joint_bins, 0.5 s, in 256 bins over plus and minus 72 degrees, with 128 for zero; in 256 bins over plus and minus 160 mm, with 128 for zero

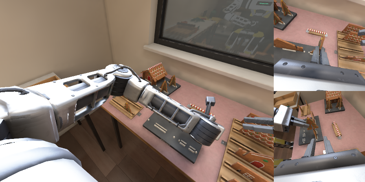R joints 65 53 -77 74 -48 59 -80, 530 -200 182, 14 80 -59, 98 -17 0, 28. L joints 72 8 -102 97 19 -77 -86, 494 -62 142, 75 -13 -65, -18 -98 0, 5. Torso joints 466. Base. Camera 112 42 565, 63 38 -68, 51 -86 0

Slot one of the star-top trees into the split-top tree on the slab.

128 128 128 128 128 128 128 65 125 127 126 125 125 130 129 1 128 128 128 128
